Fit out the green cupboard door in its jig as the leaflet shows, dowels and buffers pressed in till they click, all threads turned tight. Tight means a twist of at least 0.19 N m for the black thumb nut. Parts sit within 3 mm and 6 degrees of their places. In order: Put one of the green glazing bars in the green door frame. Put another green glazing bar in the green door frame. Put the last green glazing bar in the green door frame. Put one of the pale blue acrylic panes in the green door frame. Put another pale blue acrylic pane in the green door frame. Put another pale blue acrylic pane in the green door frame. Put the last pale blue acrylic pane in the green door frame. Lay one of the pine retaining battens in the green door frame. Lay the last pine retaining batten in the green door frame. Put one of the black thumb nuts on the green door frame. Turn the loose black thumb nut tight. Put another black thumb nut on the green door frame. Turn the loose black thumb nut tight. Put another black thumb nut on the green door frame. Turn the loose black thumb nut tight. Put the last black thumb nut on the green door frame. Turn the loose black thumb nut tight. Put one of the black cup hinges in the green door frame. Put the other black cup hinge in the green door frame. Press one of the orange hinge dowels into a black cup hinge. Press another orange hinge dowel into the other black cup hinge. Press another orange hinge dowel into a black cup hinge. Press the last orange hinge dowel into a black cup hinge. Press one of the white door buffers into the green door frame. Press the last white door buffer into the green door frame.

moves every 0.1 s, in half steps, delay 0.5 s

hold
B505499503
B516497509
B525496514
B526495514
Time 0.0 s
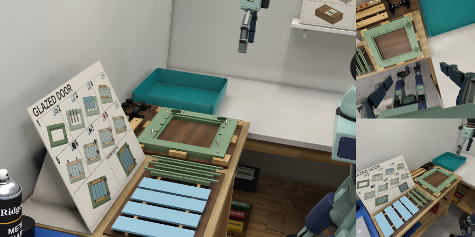C521 R561604689500600500527500596138e623503634

B515497508
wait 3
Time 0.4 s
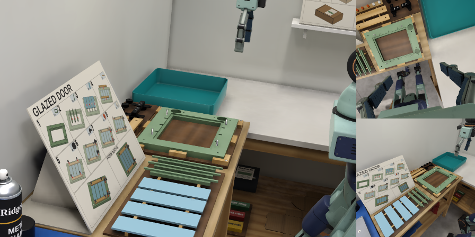C521 R556603689500600500525500597138e620503635

hold
hold
hold
R493510483500500500460
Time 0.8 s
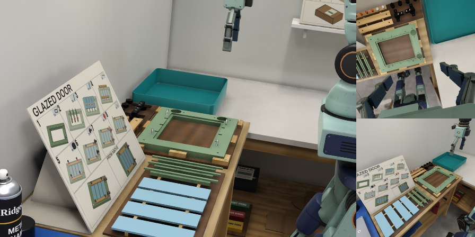C521 R549603690501600500523500597138e613503638

R486520464500500500460
R479532440500500500460
R474542423500500500460
R471546415500500500460
R471548413500500500460
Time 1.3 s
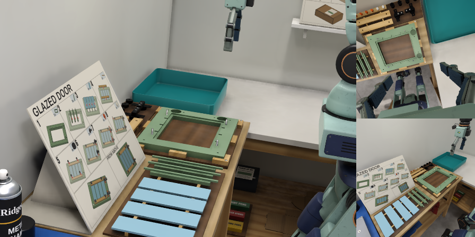C521 R550603690500600500523500597138e613503637

R471548413500500502460
R468548412498500502460
R469546414498500500460
R469548414498500500466
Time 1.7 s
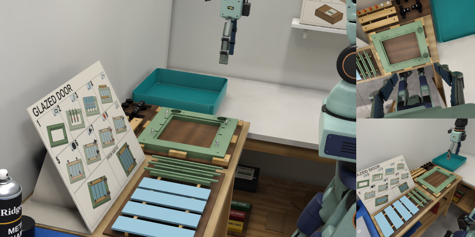C521 R545610678501600500523500597105e613503636

R469546416
R471548413
R471548413
R471546413
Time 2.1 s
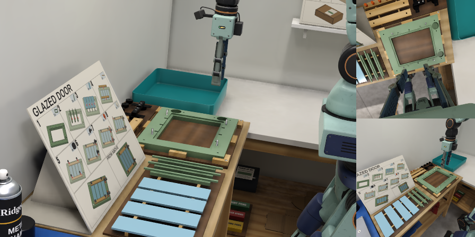C521 R539621658500600500523500597047e609504634

R471548413
R469548414
R469546414500500502500
R472542421
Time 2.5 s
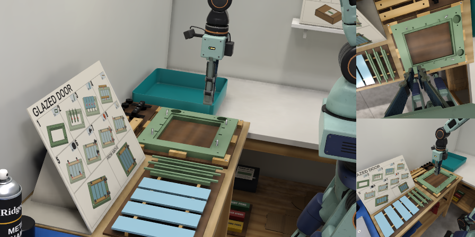C521 R532632639501600500523500597013e599506632

R481538440
R486532464
R493520483
hold
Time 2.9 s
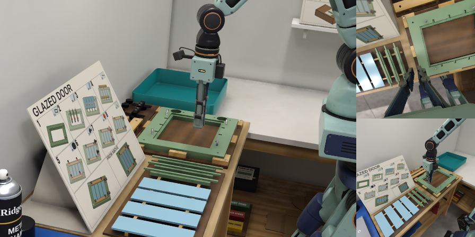C521 R526642620501600500523500597013e588511627

hold
R500500500
hold
hold
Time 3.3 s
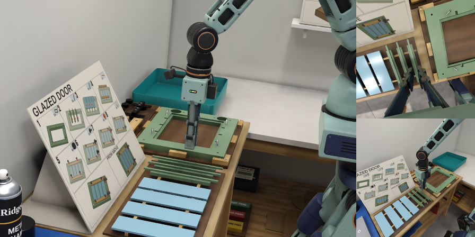C521 R521651606500600501523499597013e579516620

hold
R498512502
R499526504
R499534506
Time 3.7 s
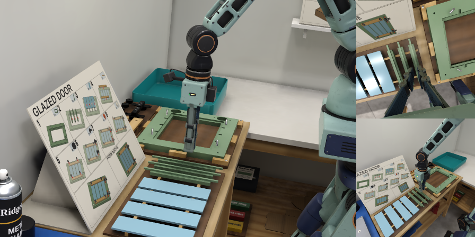C521 R521652606500600500523500597013e578517620

R499534504
R498530502
R498526502
R500516502
R500506500
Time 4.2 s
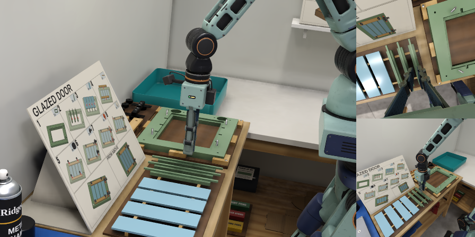C521 R521655606500600500523500597013e576518620

hold
R500500498500498500493
R500500500500498500493
R500502500500500500487
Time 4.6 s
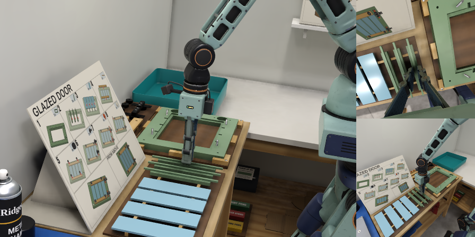C521 R520662607500600500523500597013e572522620

hold
hold
hold
R500500500
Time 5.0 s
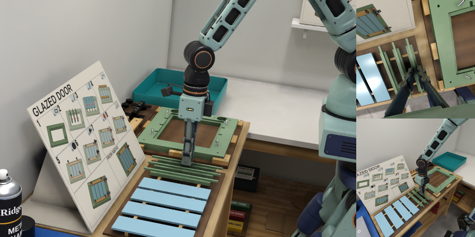C521 R520662607500600500523500597011e572522620

hold
hold
R500480500
R501460506
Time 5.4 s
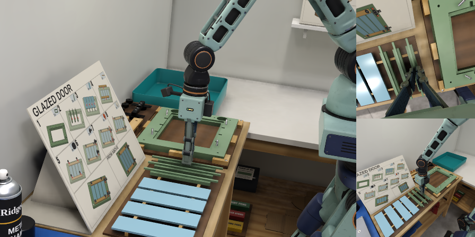C521 R520662607500600500523500597005e571522620

R503450532
R505454562
R509472588
R511490599
